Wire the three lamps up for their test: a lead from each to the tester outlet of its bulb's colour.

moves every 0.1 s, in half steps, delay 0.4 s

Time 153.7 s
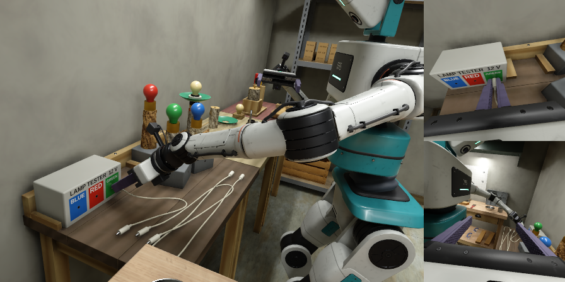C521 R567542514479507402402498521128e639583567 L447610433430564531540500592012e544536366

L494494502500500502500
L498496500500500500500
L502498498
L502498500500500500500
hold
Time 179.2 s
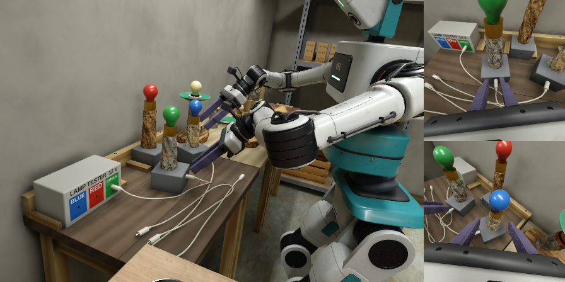C521 R503584515432571481473499596082e594546586 L499602456433574510507494600032e542544375

L483492443494464504500e481462517
L481496445494464504500e481460517
L481500443496464502500e485466519
L477506441496464502500e487466517
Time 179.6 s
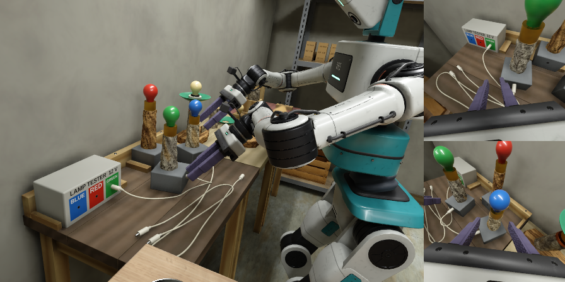C521 R503584515432571481473499596082e594546586 L496601442432572488480496598032e542544375

L473514441496464504500e487470521
L469524442494464504500e487476525
L467530440494464502500e491492522
L467534442496466502500e495512522
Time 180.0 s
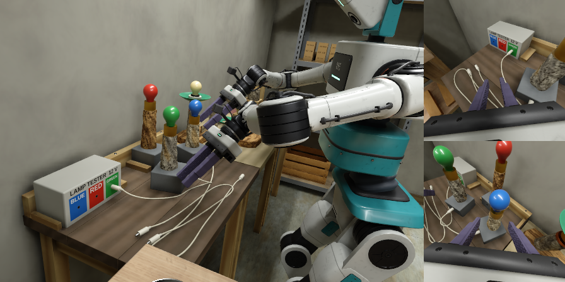C521 R503584515432571481473499596082e594546586 L492600430436569467454499589032e538536379

L471538445496468502500
L478530461498478502500
L487518479500488502500
L495508490
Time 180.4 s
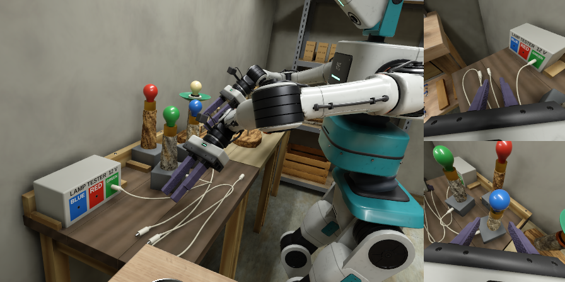C521 R503584515432571481473499596082e594546586 L484606416445566448431500573032e536531383

hold
L500498500500500500500
hold
L498500498
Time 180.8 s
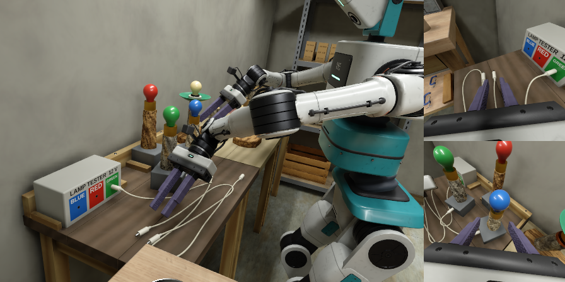C521 R503584515432571481473499596082e594546586 L480611409453565440421500561032e536535386

L485510483
L474520465
L472524459500502500500
L474524463
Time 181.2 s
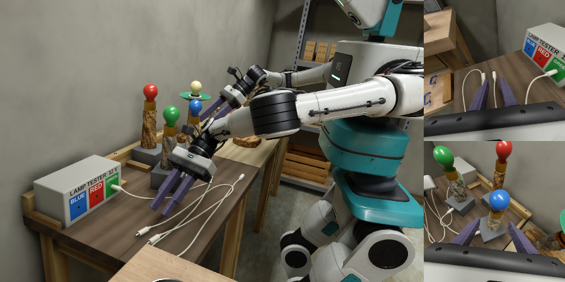C521 R503584515432571481473499596082e594546586 L480611409453565440421500561032e536535386

L483522475
L491518488
L496510496
hold
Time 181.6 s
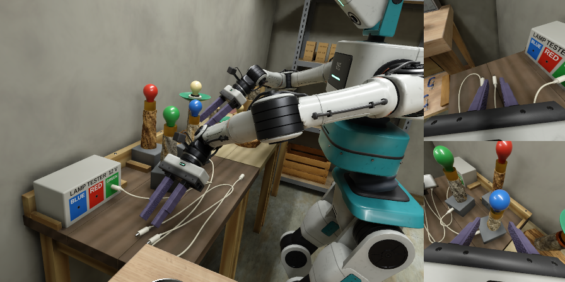C521 R503584515432571481473499596082e594546586 L475615402453564440421500562032e537536384

hold
L500500502500500500468
hold
hold
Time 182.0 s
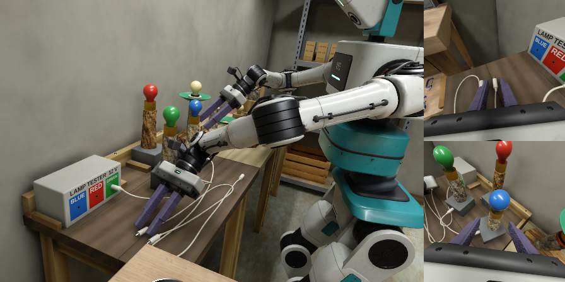C521 R503584515432571481473499596082e594546586 L473619400453564440422500562032e537538383

hold
hold
hold
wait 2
L496474502500506500500
